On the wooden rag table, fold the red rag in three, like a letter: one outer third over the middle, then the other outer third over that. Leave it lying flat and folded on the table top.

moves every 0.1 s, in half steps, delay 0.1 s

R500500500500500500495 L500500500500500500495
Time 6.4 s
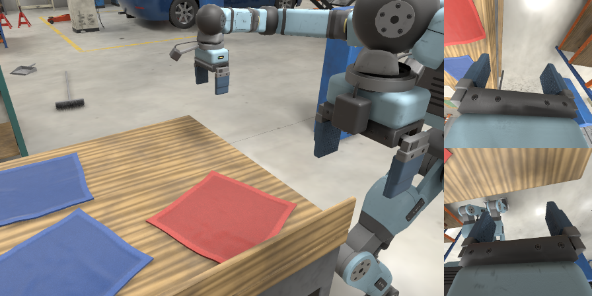C531 R493591484500600500445500584094e541560571 L542566338500600500555500416094e634543306

R500502490500504500500 L499508513500492500500
R500506475500512500487 L500518531500480500487
R500512459500524498500 L498532550502462500500
R500516444500538498491 L498542566502442500491
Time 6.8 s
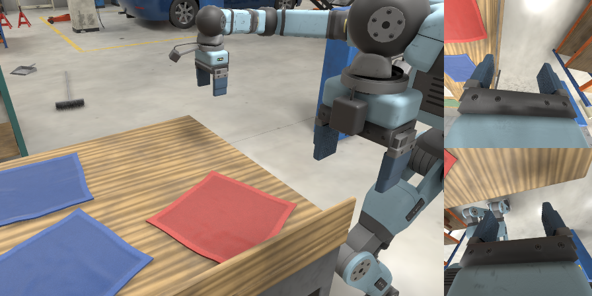C531 R493592479500600499454501589081e538561568 L542569345500600500567500426081e632545307

R500518436501548498500 L496548575502424500500
R500518436501554498492 L497550577504414501492
R500520436500558498500 L499552577504406501500
R500522436500560498491 L499552577504402499491
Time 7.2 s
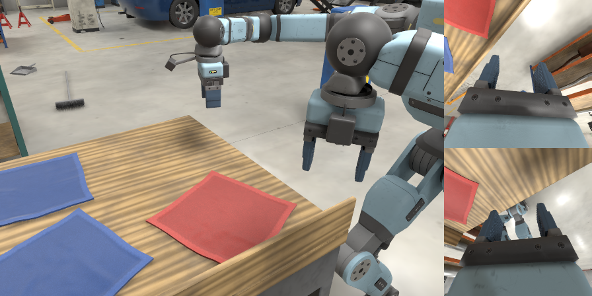C531 R493597465502600500492501600064e531565556 L542581362499600502598501481064e627550311

R499524438500562498500 L496554575502400500500
R499528440500562498491 L496554573502402500491
R499530440500556498500 L497556571504408501500
R501532440500552498496e485516456 L499558570504416501496
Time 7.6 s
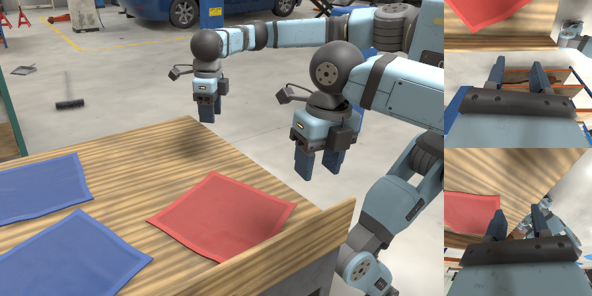C531 R493603452504600498537500593046e526569545 L541593378497600503586501551046e622557317

R502536444500542498500e487516458 L498562566502432501500
R501540448500530498500e489520457 L498564565502450500500
R499548455500518500500e490518459 L499570560502472500500
R498552459e494520467 L498574556500490500500
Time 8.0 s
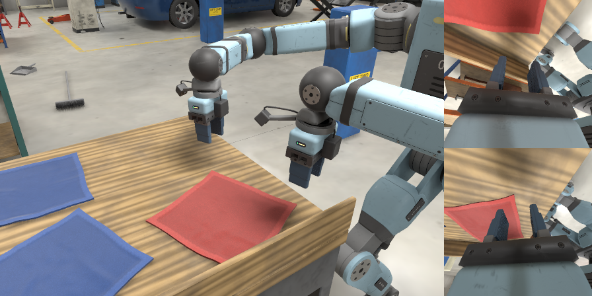C531 R493612440505600498559499581042e524573535 L540607392496600503560500580042e617565324

R500552469 L499572546
R501550479 L500566533
R500542490498500500500 L501554518
R500530494 L500540510
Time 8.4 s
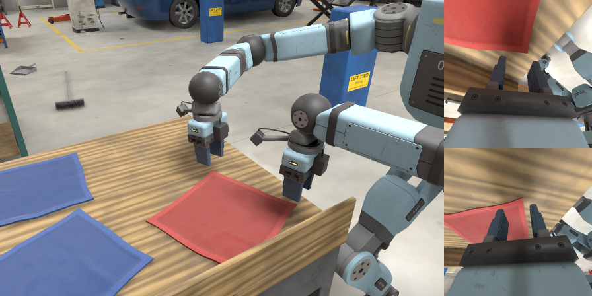C531 R493623435504600497559500581042e524578531 L540622400496600503559500580042e614572329

R501518498 L501524504
R500506500 L500510500
hold
hold
